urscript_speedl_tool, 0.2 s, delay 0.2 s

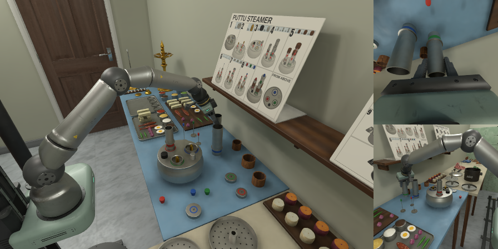R 132 528 890, 50 86 2, -3 -1 100, 42. Base. Camera 1510, -2 52 85, 100 4 0

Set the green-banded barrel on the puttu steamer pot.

speedl(in_tool([0.066, -0.091, -0.215, 0.00, 0.00, 0.00]), a=5)
rq_move(182)
set_base([0.000, 0.000, 0.00])
